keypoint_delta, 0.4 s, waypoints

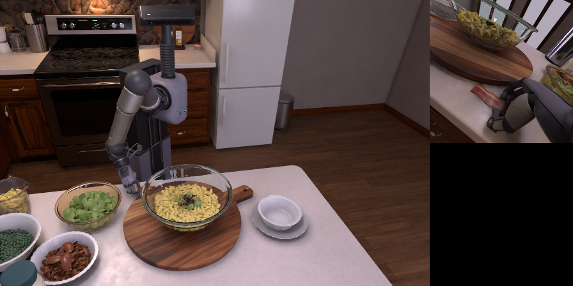R -267 828 952, 37 93 10, 25 0 -97, 13, tips 14 20 90, 15 56 91, 5 37 62, -8 34 55. Camera 827, 2 53 85, 100 -4 0

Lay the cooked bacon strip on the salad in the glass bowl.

R500500500503500487497500513t500507498i501492497m500500497r500500497
